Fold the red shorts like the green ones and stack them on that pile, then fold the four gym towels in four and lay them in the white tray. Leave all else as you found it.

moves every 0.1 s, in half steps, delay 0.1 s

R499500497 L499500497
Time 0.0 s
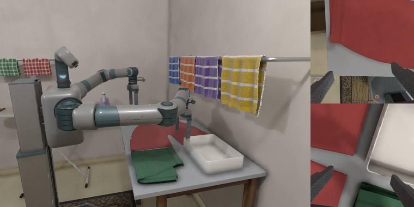C514 R545626540500600500540500408128e513567461 L458598615500600500540500408128e387543661

R490494489
R476482475499500502500
R460468457498500504500
R448456445498500506500
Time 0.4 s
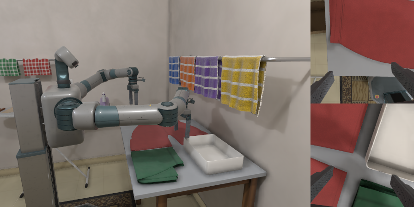C514 R544625539500600500540500408128e513567459 L459598615500600500540500408128e387543661

R437448438497500507500
R431444431496500509500e500468439
R428440425496500509500e496446429
R423436421496500509500e493434430
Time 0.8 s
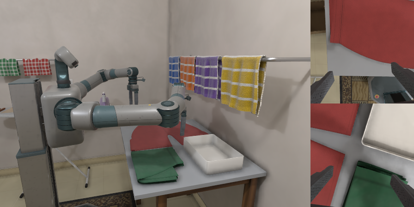C514 R532615528496600498540500408128e514564449 L458598615500600500540500408128e387543661

R416434416495500511500e488424427
R413432413495500511500e484432426
R412430412495500511500e478428423
R412430412495500511500e474430424
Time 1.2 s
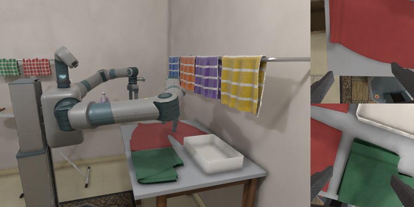C514 R519604514491600496540500408128e512553436 L458598615500600500540500408128e387543661

R413428413494500513500e474440430
R415430414494500513500e472448434
R418432417495500511500e467442436
R421436420495500511500e465444439
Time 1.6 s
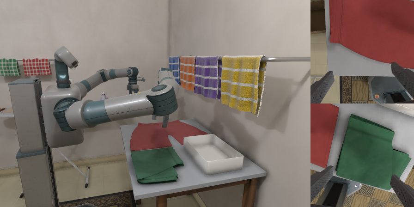C514 R504592500486599494540500408128e507542422 L458598615500600500540500408128e387543661

R425440426496500509500
R429444432496500509500
R437450438496500509500 L498502499
R445456446
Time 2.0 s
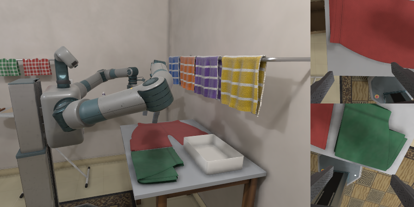C514 R492581488481598492540500408128e501535411 L458598615500600500540500408128e387543661

R460468461497500507500
R477482477
hold
hold
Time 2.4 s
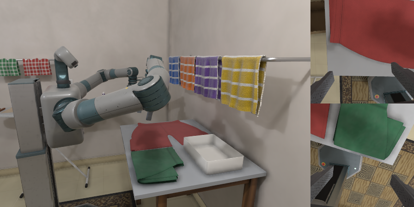C514 R486576482478597491540500408128e498533406 L458598615500600500540500408128e387543661

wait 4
R496502498
hold
hold
R496502498
hold
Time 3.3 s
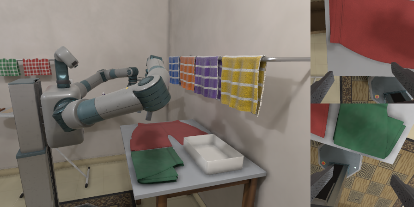C514 R486576482478597490540500408128e498533406 L458598615500600500540500408128e387543661

hold
hold
B501503499
B504512496
B508524491
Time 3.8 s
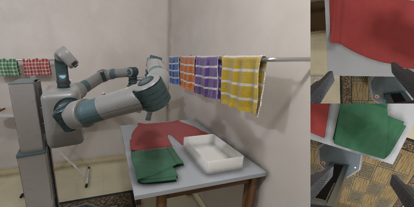C514 R485576482477597491540500408128e498533406 L459598615500600500540500408128e388543661

B513536486
B516545483
R497500507 B519553481
B521558479
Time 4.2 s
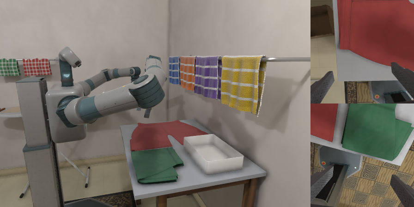C514 R484576495477597492536500407128e493533416 L463598629500600500536500407128e393543675

B522560477
B521560477
B521558478
B519553480
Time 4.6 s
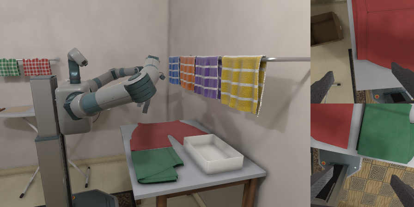C514 R482576512477597493530500405128e486533435 L469598647500600500530500405128e403543700

B517546482
B513537486
B509527490
B505515494
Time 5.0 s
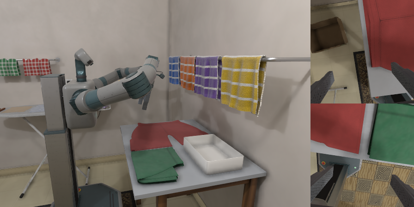C514 R481576529476597494525500403128e481533450 L476598665500600499525499403128e412543719

hold
hold
hold
hold
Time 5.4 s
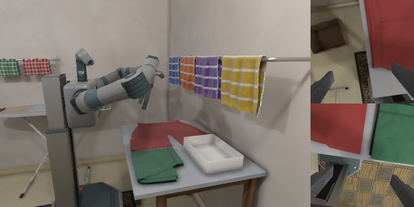C514 R481576529476597494524500403128e480533453 L477598665500600500524500403128e414543723

hold
hold
hold
hold
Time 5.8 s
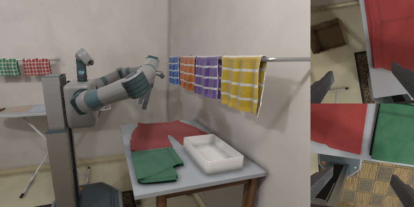C514 R481576530476597494524500403128e480533453 L477598666500600500524500403128e414543723

R518506508502500496496 L510508498501500498497
R542510518502500490491 L522514499501500498493
R565516530504500486500 L535522500502500496500
R578520536505500483494 L543526501502500496496
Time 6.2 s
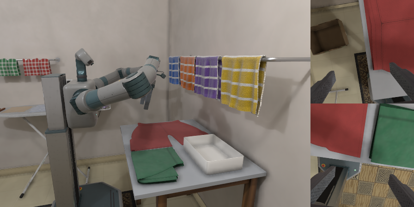C514 R484577531478597495524500403119e481533454 L478599666500600500524500403121e415544722

R586524537506500481500 L548528499502500494500
R592526539505500478494 L550530500501500494495
R597530542505500478500e524506536 L555532499501500494500
R603534544506500476493e523506538 L559534499501500494495
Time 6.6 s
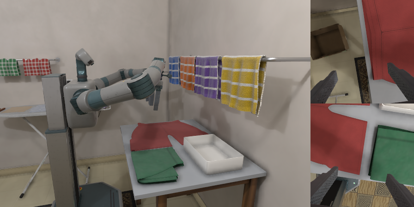C514 R500581538489599498524500403107e485535459 L487604666503600501524500403112e420546720

R608538547507500475500 L564538499503500493500
R614542549507500473492 L565538500503500493494
R617546548508500471500 L568538499503500493500
R618550549508500471492 L570538500501500492494e542510474
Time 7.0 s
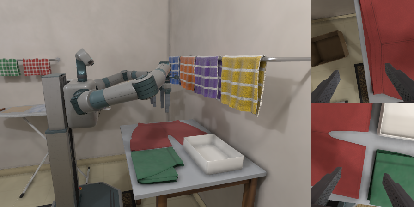C514 R519587546503600501524500403092e489537465 L499610665506600502524500403101e426549717

R620552549508500471500 L572540500501500492500
R620554549509500469492e524526541 L572542498502500490494
R621556548507500468500 L574542499502500490500
R619556547507500468493 L574542499502500490494
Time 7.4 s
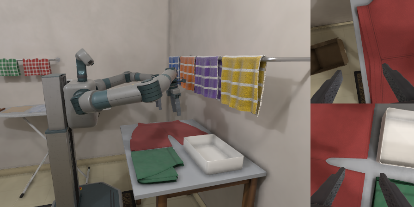C514 R540596554519598505524500403076e494542472 L511617665510599502524500403089e433551713

R617558546508500471500 L574542499503500493500
R616560545508500471496 L574542499503498493494
R613564542507500475500e522542546 L572542498503500493500
R608568538505498478497e521538553 L572540500502500490495
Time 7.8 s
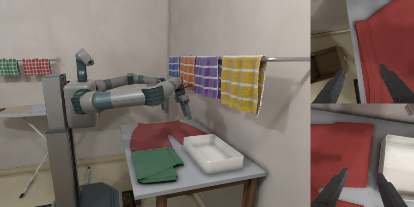C514 R560606562534593508524500403065e498548479 L524624665514599504524500403077e440555707

R602570535505498483500 L570540500502500490500
R600572532505500483497 L568538499501500492495
R595572528505500483500 L565536500503500493500
R593574522504500485497 L564536499503500493496e540516456
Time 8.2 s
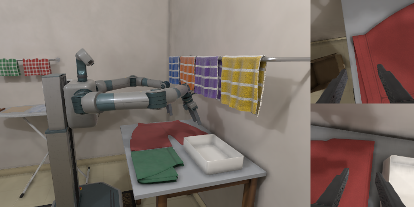C514 R578617567543589511525500403059e501556487 L536631665518598504524500403067e447560702

R585572519504500485500 L559534499503500493500
R580570517504500486500 L555532499501500492496
R571566517504500486500 L550528500
R567562516503500488496 L548526499501500494497
